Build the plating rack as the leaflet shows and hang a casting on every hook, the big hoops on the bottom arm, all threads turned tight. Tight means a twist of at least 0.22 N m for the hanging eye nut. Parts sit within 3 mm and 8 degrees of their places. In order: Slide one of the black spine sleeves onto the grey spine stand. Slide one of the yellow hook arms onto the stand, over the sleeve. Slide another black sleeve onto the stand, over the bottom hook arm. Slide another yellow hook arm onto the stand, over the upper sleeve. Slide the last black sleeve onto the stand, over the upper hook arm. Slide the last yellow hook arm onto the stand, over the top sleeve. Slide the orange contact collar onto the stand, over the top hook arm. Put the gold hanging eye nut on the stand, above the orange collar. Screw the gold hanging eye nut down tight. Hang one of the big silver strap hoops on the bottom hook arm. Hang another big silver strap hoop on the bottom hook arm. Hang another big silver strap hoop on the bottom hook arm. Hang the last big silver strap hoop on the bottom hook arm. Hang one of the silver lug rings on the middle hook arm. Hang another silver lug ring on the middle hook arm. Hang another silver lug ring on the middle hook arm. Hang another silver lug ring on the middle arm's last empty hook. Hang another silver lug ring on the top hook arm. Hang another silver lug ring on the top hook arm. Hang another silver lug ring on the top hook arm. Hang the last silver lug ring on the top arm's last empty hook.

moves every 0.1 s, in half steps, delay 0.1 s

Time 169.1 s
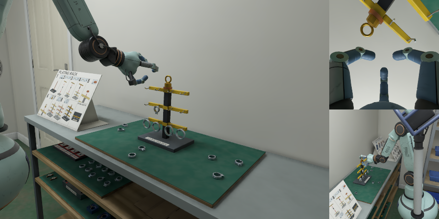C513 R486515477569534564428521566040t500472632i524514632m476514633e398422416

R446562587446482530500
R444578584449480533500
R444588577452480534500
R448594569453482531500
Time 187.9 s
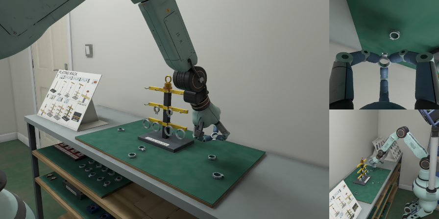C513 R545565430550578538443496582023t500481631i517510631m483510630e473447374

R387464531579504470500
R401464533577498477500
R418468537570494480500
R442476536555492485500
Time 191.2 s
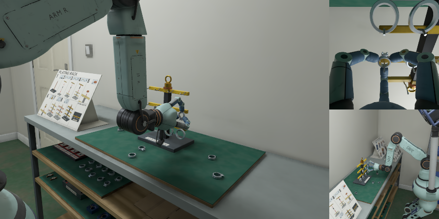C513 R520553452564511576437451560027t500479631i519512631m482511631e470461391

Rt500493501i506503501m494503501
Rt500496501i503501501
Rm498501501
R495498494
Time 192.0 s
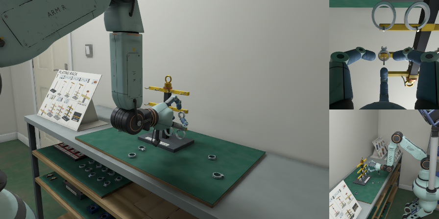C513 R515552447564512576437451561039t500472632i524514632m476514632e469459391

R406494493463480502500
R395500521448468498500
R392506542437460492500
R396510556434452487500
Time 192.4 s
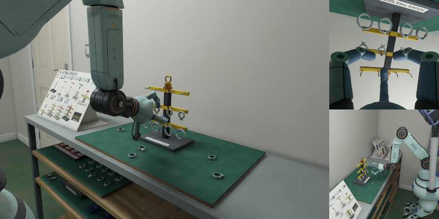C513 R495552447551536578426471561039t500472632i524514632m476514633e458446385

R396510566435446484500
R404514574438442485500
R410516580441436488500
R416520584443432487500
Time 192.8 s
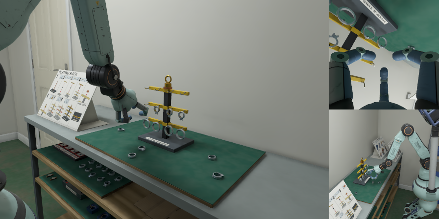C513 R470557464523571567404507525039t500472632i524514632m476514633e444437381

R425522584444432484500
R435524583444432484500
R442528583440430482500
R453534578443430483500
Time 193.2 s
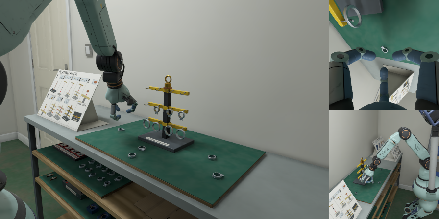C513 R456562480507590543405518476039t500472632i524514632m476514633e441443390

R471536569447432490500
R484540560453440498500
R495546555465452501500
R500548547478466501500
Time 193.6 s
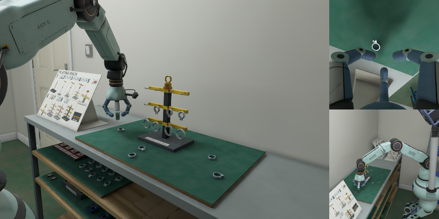C513 R451571493501600506430505429039t500472632i524514632m476514633e439466409

R501536530491482500500
R503522516
R503510507
hold
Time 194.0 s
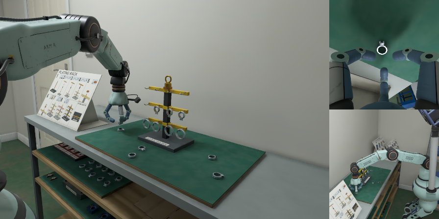C513 R451578499500600499439500421039t500472632i524514632m476514633e438486418

hold
hold
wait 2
R498498501
hold
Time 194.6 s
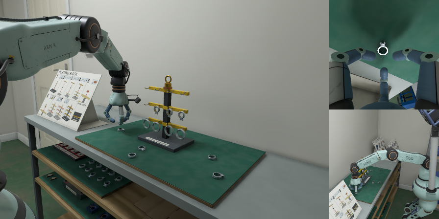C513 R451578499500600500439500421039t500472632i524514632m476514633e438487418

hold
hold
R505516502500498500500
R508532503501498502500
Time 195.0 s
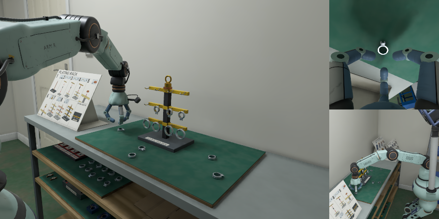C513 R451579499500600500439500421039t500472632i524514632m476514633e438488418

R508540503501498502500
R505538502
R502530499
R500518500500500500500
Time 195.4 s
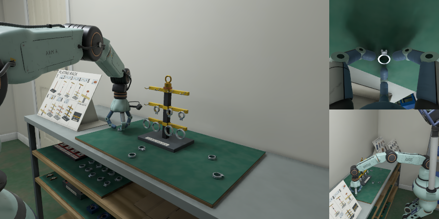C513 R452586500499600500440500420039t500472632i524514632m476514633e439493419

R500510500
hold
hold
Rt500512500i490494500m510494500
Rt500506498i493496496m508496496
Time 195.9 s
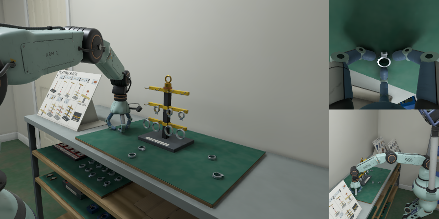C513 R452588500499600500440500420039t500472632i524514632m476514632e439494420

Rt500511494i485491490m516491490
Rt500513491i481489485m519489485
R500492500i483491489m517491489
R500478500m516491489
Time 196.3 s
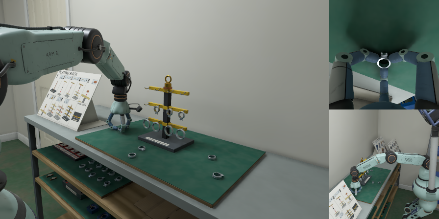C513 R452588500499600500440500420023t500480630i517509629m483510629e439494420

R499460498503504501500
R496440497508510503500i483490487m516490488
R495434494520526504500
R496440486534548506500
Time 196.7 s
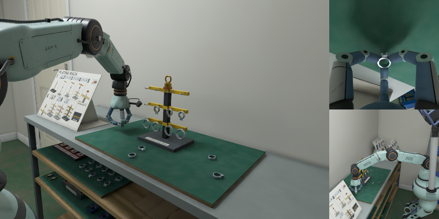C513 R452580500499600503437501422023t500481631i517510630m483510630e439486417

R500448480544564513500
R502452477550570516500
R509454472553574519500
R512456465555574523500
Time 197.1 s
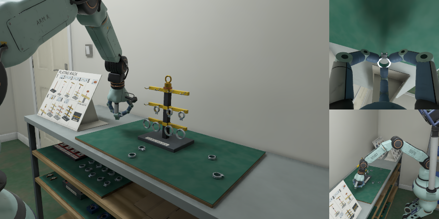C513 R452567497499594535410514460023t500481631i517510630m483510630e440459405

R521462461555572523500
R530466460555572518500
R538468458559570517500
R548472455562568515500
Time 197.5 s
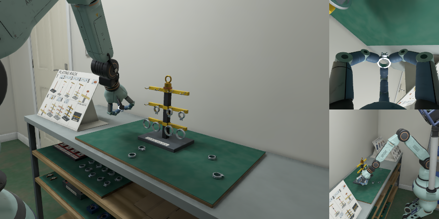C513 R456558490515572567402502519023t500481631i517510630m483510630e439445393

R550478456566564513500
R553486457569558510500
R552492460567550506500
R547494469560540501500
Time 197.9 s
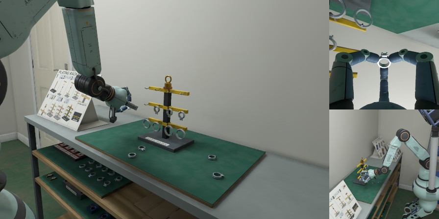C513 R468551480545538581422473556023t500481630i517510630m483509630e439447395

R539498479547530498500
R528502489530518497500
R515502495516510497500
R506502499
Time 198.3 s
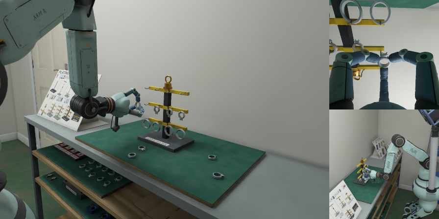C513 R477549474563511577436452559023t500481630i517509630m483510630e439458404

R501502502
hold
hold
hold
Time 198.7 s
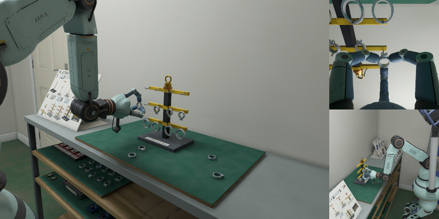C513 R478550474564508576436450559023t500481630i517510630m483510630e439460405

R512500512496500497500
R524500522495500498500
R524504524496500500500
R519506522
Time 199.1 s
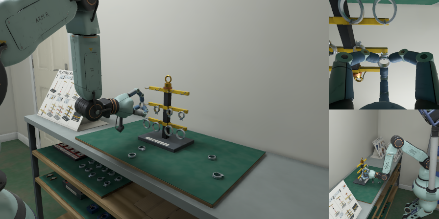C513 R481550477564509576436453560023t500481631i517510630m483510630e441460405

R516508519
R514508516
R510510511
R505512506
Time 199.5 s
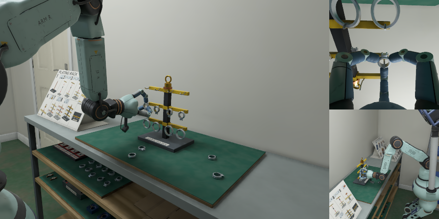C513 R485552481565510576436453561023t500481631i517510630m483510630e443463407

hold
hold
hold
Rt500506496i491494494m508494495
Rt500501500i499500500m501500500
